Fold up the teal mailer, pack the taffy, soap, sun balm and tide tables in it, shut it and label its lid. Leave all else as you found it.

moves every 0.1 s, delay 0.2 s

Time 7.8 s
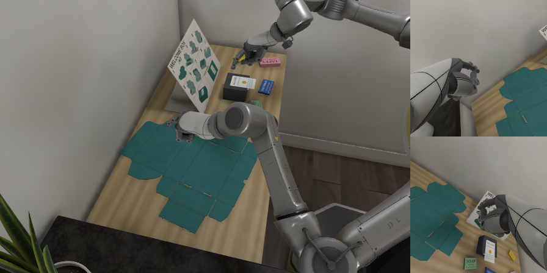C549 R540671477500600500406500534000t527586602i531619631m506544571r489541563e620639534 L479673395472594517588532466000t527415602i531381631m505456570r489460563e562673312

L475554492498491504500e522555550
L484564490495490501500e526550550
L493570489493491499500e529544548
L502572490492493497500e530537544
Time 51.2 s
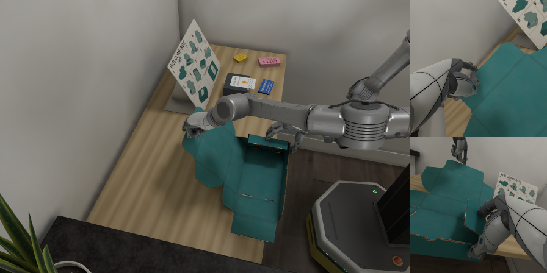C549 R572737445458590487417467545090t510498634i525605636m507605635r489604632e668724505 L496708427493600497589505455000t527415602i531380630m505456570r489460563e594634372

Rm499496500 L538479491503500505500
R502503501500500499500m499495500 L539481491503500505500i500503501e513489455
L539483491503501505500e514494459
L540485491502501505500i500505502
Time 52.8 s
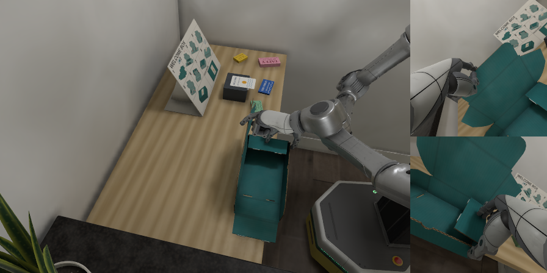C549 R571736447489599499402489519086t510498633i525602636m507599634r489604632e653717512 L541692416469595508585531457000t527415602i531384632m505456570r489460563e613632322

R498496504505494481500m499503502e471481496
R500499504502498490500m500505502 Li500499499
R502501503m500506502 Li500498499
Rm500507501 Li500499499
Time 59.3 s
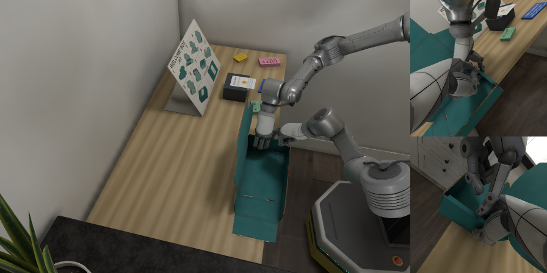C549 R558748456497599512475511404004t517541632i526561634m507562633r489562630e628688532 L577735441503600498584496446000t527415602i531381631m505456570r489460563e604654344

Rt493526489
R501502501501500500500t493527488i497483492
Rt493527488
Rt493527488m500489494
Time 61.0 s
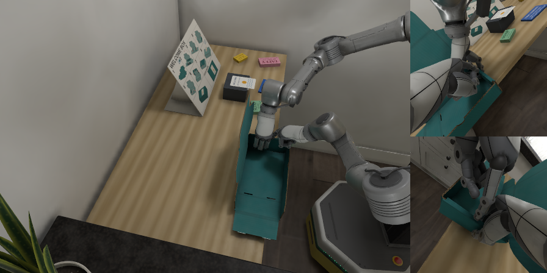C549 R558749456497599515475514404007t517539633i525561634m507562633r489562630e627688531 L578737441500600501584501446000t527415602i531380631m505456570r489460563e606658342

R501484502499500500500m500501500 L503480496497499497500
R502468500497500501500t500499500i500501500r500501500 L507474484498497499500i500499500
R502453497496501501500t500499500i500501500m500502500r500502500 L513471467499494500500i501497499
R499456484496501501500t499495500i500505500m500505500r500505500 L516479453500492500500e518482460
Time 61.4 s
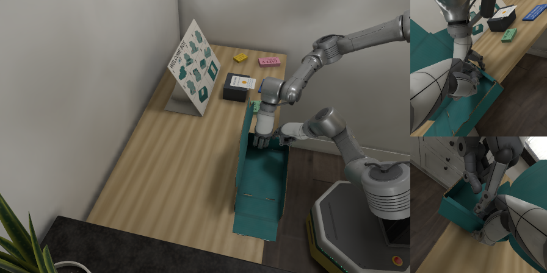C549 R557742456497599513475512404010t516537633i525562635m507563634r489563630e627686534 L578730438502600498585497447000t527415602i530384632m505456570r489460563e605651340

R495473463497500501500t498491500i500510500m500510501r500511501 L515495446500492500500e525491457
R494499458497500500500t498488500i500514500m500513501r500512501 L514508443500491500500e530499457
R495526470496500500500t498487501i500514501m500513502r500512501 L513513443500491500500e534502458
R498545485495500501500t498488501i500513501m499512501r500512500 L514514445500491500500e536501461
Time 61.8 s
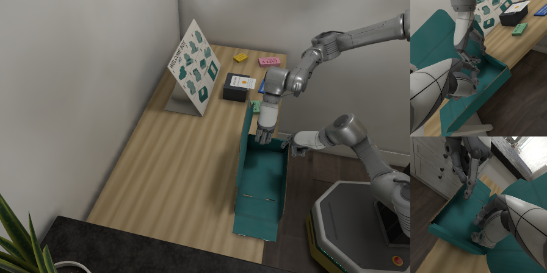C549 R556731443496600508474507404027t515529634i525572635m507572634r489573631e622683527 L585726415502600499591498459000t527415602i531381631m505456570r489460563e615647321

R501553496495501502500t499492500 L515513447500492501500e538498463
R503547502i500504500 L514514447500492501500e539497466
R502531502498500501500 L513514446500491500500e539496470
R501517501 L503519454500491500500e528500481
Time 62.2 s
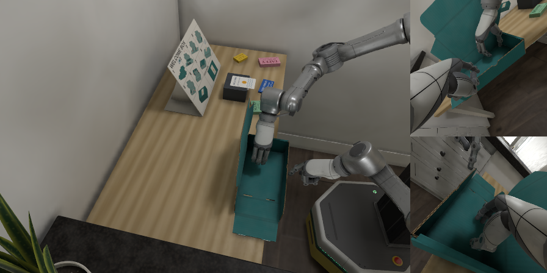C549 R555751439496600502473501404051t513518634i525584636m506584635r489584631e626692521 L590732391501600500596499471000t527415602i531381631m505456570r489460563e633646304

R501510502 L486527469500492501500e509507495
R501510503 L471525487499495500500
Ri500503501 L462512501499498499500
Rt500500501 L463500514499500498500
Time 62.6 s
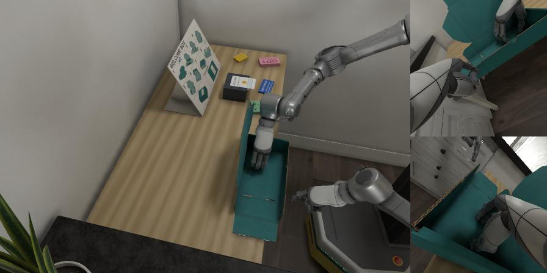C549 R555753438495600500474499404051t513516634i525582635m506584635r489585631e627693520 L583743377501600500598499482000t527415602i531382632m505456570r489460563e638648300

Ri501504501 L470495527499502496500
Ri501505501 L483494536498503494500i500498499
Ri501506501 L499494539498503494500i500497499e470497527
L516495535498503494500i501497498e477496522
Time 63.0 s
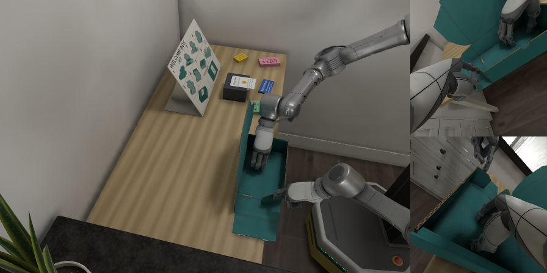C549 R555753438495600501473499404051t513517634i525582635m506584635r489585631e627693520 L573741388508600498597492479000t527415602i530383632m505456570r489460563e626648310

Rt500501500i501507501 L529495524498503493500
L528496513499502494500i502499499
Ri501507500 L518498505
Ri501508500 L501500500500501499500
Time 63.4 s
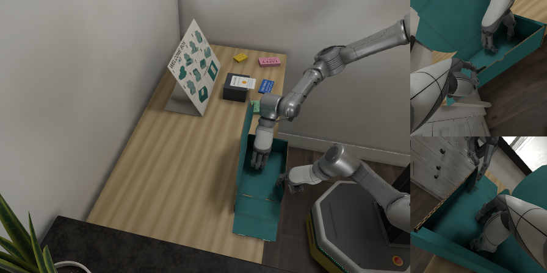C549 R555753438495600500473499404050t513517634i525583635m506584635r489585631e627693520 L583740397516599496596484476000t527415602i531379630m505456570r489460563e620647315

L484500498i502502501
Rt500499501 L473499488i501503501
Ri500508501 L471499473i500503501
L471500463500499501500e509486488
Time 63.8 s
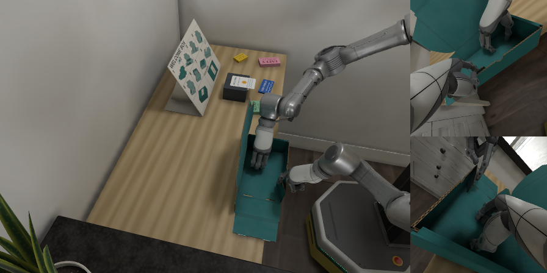C549 R555753439495600501473500404050t513518634i525584635m506584635r489585631e627693520 L576740393517598496595483476000t527415602i532379630m505456570r489460563e620645315

L470501460501497503500i499501501e511492488
L465503462503494505500e510499490
Rt500498500i500508501 L458504467503493507500
L451505479503492508500
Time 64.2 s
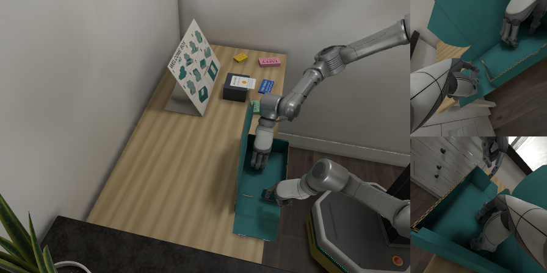C549 R555753439495600501474500404050t513518634i525584635m506584635r489585631e627693520 L564740378513599499597487480000t527415602i531381631m505456570r489460563e624641310

L446505495503492508500
L449507510503492508500
Rt500498500 L456507523503492508500e481526528
Ri501509501 L476507528503493507500
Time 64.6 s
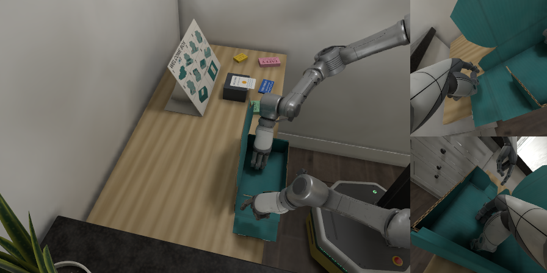C549 R555753438495600501474499404051t513517634i525584635m506584635r489585631e627693520 L541743375503600505600498491000t527415602i531381631m505456570r489460563e621649315

L504505527502495506500
L527504518501497504500
L538501505501500502500
Ri500510501 L540500503500505501500
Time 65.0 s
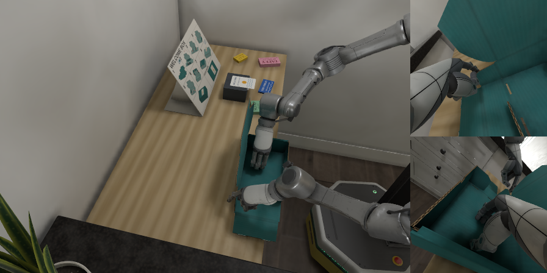C549 R555753439495600500474499404051t513517634i525584635m506584635r489585631e627693520 L542745385494600508600506498000t527415602i531380631m505456570r489460563e620657319

L539500511498510500500e510498489
L531500523497513499500i500502501e498495500
L519499534497515499500i500503501e488496511
L502500538497515498500i501503501
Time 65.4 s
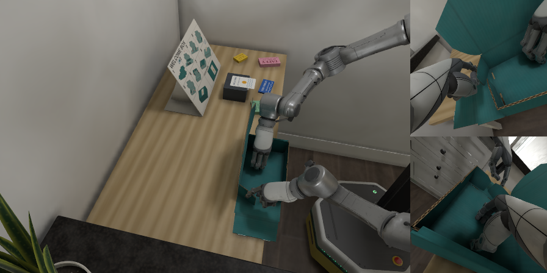C549 R555753439495600500474499403051t513517634i525584636m506584635r489585631e627693520 L557745391495600506598506483000t527414602i530380631m505456570r489460563e625657314

L484499536497515499500
Rt500497501i500511501 L476498527497513499500
L478498515498509500500
L488498505499506500500i501499499
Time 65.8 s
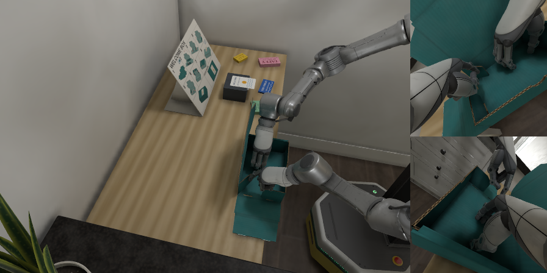C549 R555753439495600500474499403051t513517634i525584636m506584635r489585631e627693520 L552745403497600502594504465000t527414602i531384632m505456570r489460563e616655324

Ri500511500 L501499497i501497499
L512500486i501495498
L522500471
Ri501508500 L518500460i500497499e523492470
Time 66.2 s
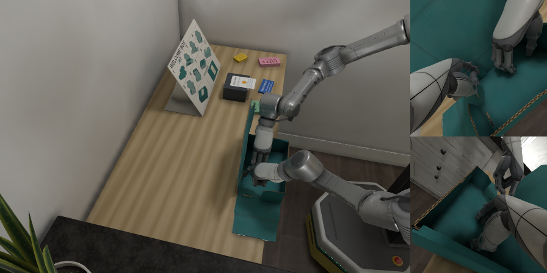C549 R555753439495600500474499404052t513518634i524587636m506584635r489585631e627693520 L552745400497600501592503460000t527414602i532382631m505456570r489460563e616654323

Rt499496500 L503500454i499499500e518487476
Ri501507500 L495501463i499500500
L496501483
Ri501507500 Li500501500
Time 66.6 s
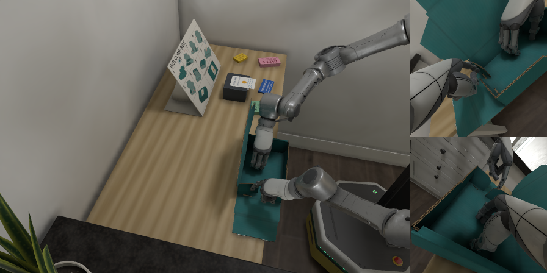C549 R554753438495600500474499404053t513517634i525586636m506584635r489585631e627693520 L554745383497600501592503460000t527414602i531381631m505456570r489460563e624650312

Ri501506500
L500499501
Ri501505500
hold
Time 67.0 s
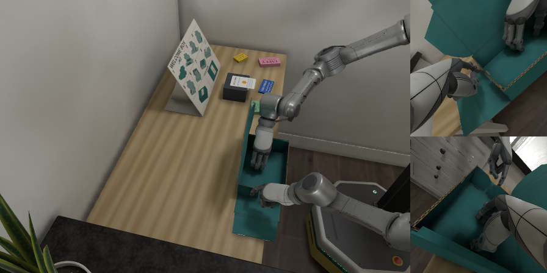C549 R554753438495600501473499404053t513517634i525587635m506584635r489585631e627693520 L554745383497600501592503460000t527414602i531381631m505456570r489460563e624650312

Ri501505501 L507500496505494499500
Ri501504501 L522500486515481498500
L535501480523471498500
L541503482526468498500
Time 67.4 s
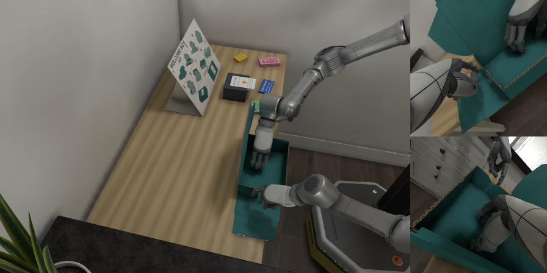C549 R554753438495600500473499404053t513516634i525586635m506584635r489585631e627693520 L560745380497599515598506479000t527414602i531381631m505456570r489460563e631653307

Rt500498500i501503501 L544505490527468497500e560536478
L547508501527468497500e559539486
L545512507526468497500
R502511504i501503500 L540518510526468497500
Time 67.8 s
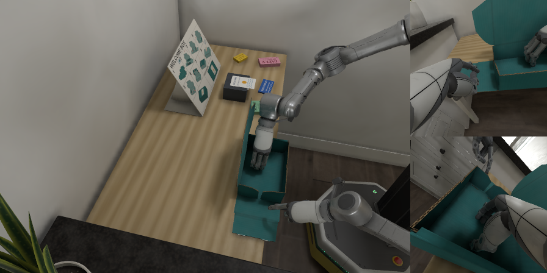C549 R554753438495600500473499404053t513516634i525586636m506584635r489585631e627693520 L577746378488588546598502522000t527414602i531381631m505456570r489460563e657669296

L527525511527468497500
L509533513527468497500e558576541
Ri501502500 L488532515523471498500e548578559
Rt500499500i501502500 L466520516516479498500e516559558
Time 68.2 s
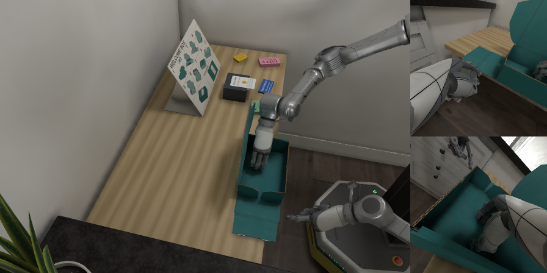C549 R554753438495600500473499404053t513516634i525586635m506584635r489585631e627693520 L586757384462564567573477564000t527415602i531381631m505456570r489460563e681695305

Ri501501501 L460504514508489499500
Rt500499501 L474490507502497499500
L490481500498501499500
Rt500503500i500499500 L498475499497504499500
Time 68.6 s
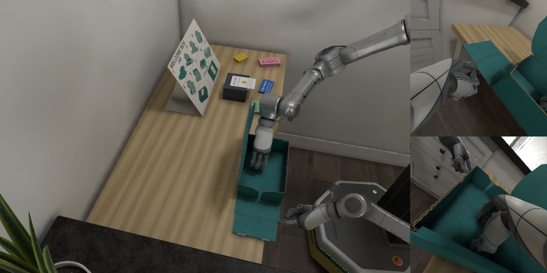C549 R554753438495600500473498404053t513516634i525586636m506584635r489585631e627693519 L573757388454558568564468570000t527415602i530382631m505456570r489460563e682710320

Rt500508499i500496499m500498499 L500473500493508499500i502499500
Rt501509499 L501472501487514501500e475469474
Rt500508500 L501471501482520502500
L500469503479525503500i502500500
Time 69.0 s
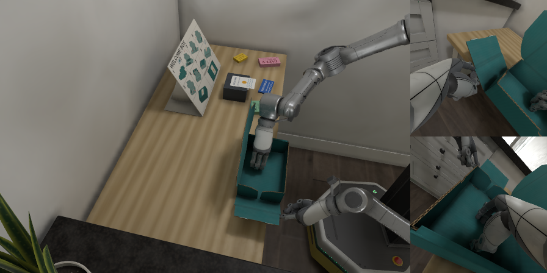C549 R554753438495600501473499404052t513517634i525587635m506583635r489585631e627693520 L574746388464567565574478564000t527415602i530381631m505456570r489460563e675701312

Rt500507500 L499469508477528503500i502500500
Rt500506500m500501501 L498472514477529503500i502500500
Rt500505500i500496501 L498478516477529502500e456457492
Rt500504500 L499487514477529501500e458460498
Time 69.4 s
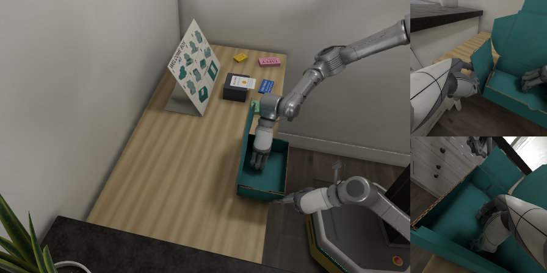C549 R554753438495600501473500404052t513517634i525586635m506583635r489585631e626692519 L574736391484585550594498533000t527416603i530380631m505456570r489460563e659683303

Ri500497501 L499496509477529501500e465467502
Rt500502500i500498500 L500502505478529504500t501497497i503503501e475476503
Rm500501500 L500508504481527506500t500499499e483485503
L499512503485523506500i505504501e487491504
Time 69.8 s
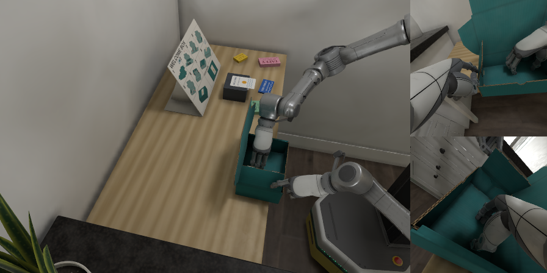C549 R554753438494600500473499404050t513517634i524583635m506584635r489585631e627693520 L574735392495597526600506497000t527415602i529379630m505456569r489460563e645670303

R503509503t500501500 L499512502489517504500
R503506503 Li505504501
R503500503 Li504504501
R503491503i501501500
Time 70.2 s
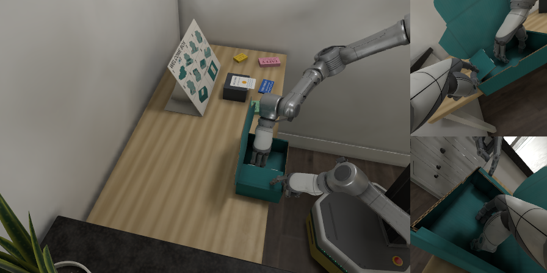C549 R554753438495600501474499404051t513518634i524584635m506584635r489585631e627693520 L573738391492599511596511473000t527415602i531380630m505456569r489460563e642667304

R503475502499500501500 Li503504501
R502457502498500501500t500499500i500501500 Li501504502
R500450497497500501500 Li500504502
R496451487497500501500
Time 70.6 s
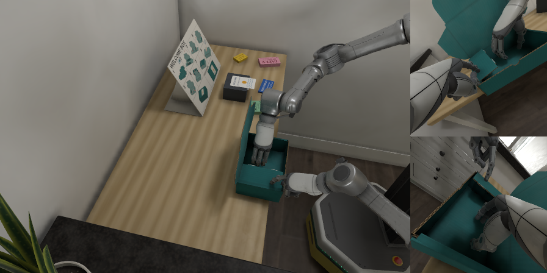C549 R555740439494600499473497404051t513518634i525585635m506584635r489585631e626690524 L573738392492599511596511473000t527415602i534381631m505456569r489460563e642667304

R491463474497500500500 Li499504502
R486481460497500500500 Li499504501
R484493451497500501500 Li498504501
R484497448497500501500
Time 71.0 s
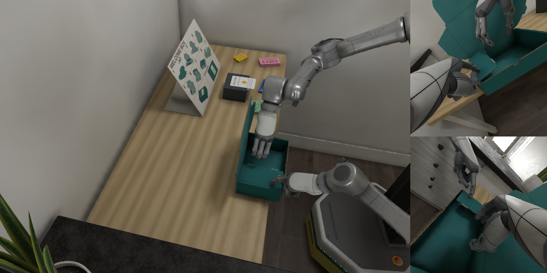C549 R551728428493600495473493404051t513517634i525585635m506584635r489585631e620684517 L573738392492599511596511472000t527415602i533381631m505456569r489460563e642667304

R484499449496500501500
R484503450496500502500 Li498504502
R487510460497500502500
R493520478498501502500
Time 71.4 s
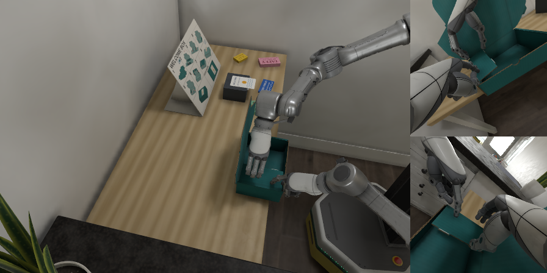C549 R542728402493599490474488404051t513517634i525585635m506584635r489585631e615680495 L573738392492599511595511472000t527415602i532381631m505456569r489460563e642667304

R498522494498501502500 Li498505502
R501513502
hold
Li499500500
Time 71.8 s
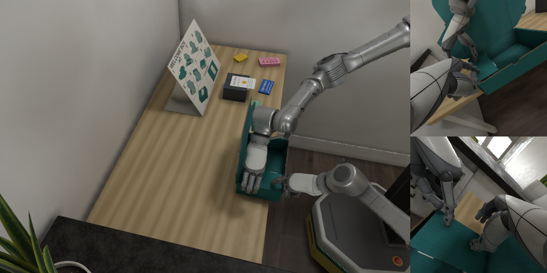C549 R541735399492599488473486405051t513517634i525585635m506584635r489585631e616680487 L573739392493599511595510472000t527415602i530385632m505456569r489460563e642667304

Rt500499500 Li500499500
Li500499499
Li500499499
R501502502t500501500i500499500m500498500r500499500 L501499501i500499499
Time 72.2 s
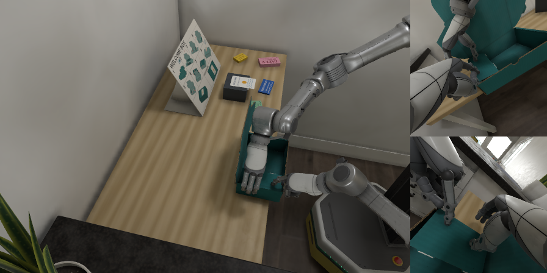C549 R541735399491599488473486405051t513518634i525585635m506584635r489585631e616681487 L573739392493599511596510472000t527415602i530384632m505456569r489460563e642667304

R501508507t501504500i500495500m500495500r500495500 L501494501i501498499
R500514511 L501488501
R500517511t501504500i500496500m500495500r500495500 L502485504500499500500
R501518508t500503501i500496500m500495500r500495500 L501486506500496499500
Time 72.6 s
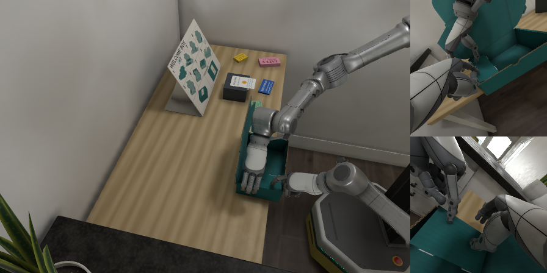C549 R540738401491599488473486405043t514521634i525581635m506580635r489581631e616682487 L573736392493599511596510472000t527415602i531382631m505456569r489460563e641665303

R502519505i500496500m500495500r500495500 L492490508501487497500
R502518504t500498500i500496500m500495500r500495500 L484495509502479495500
R501515502i500496500m500495500r500495500 L486499506501482496500e483509517
R501511500i500496500m500495500r500495500 L493500503500490498500
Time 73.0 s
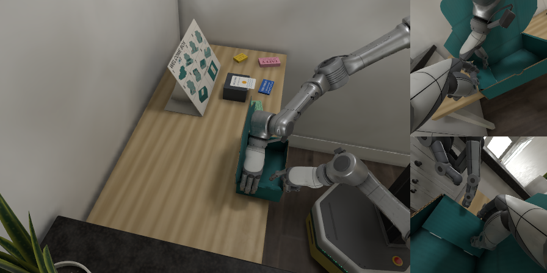C549 R540745403491599488474486405037t514523634i525576635m506575635r489575631e618684486 L570732395495599512599506490000t527415602i531382631m505456569r489460563e637667308

R502505498t500499500i500496500m501500500r500501500 L498499501
R502502498i500496500
R501501498i500496500
R500501499i500496500m500501500
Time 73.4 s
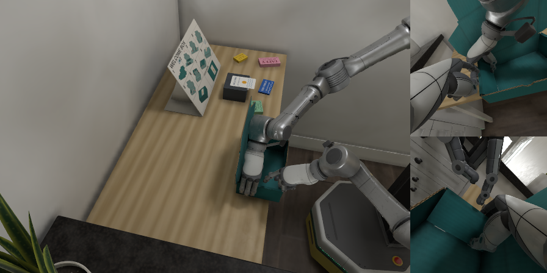C549 R540748402491599488474486405037t514520634i525572635m507573636r489574631e618684484 L568732395496599512600504499000t527415602i531382631m505456569r489460563e634668310

R500500498i500495500
R500500498t501508499i500498499m499498499r500499500
R501500498t501510499i500498499m499497499
Rt501510499m500497499
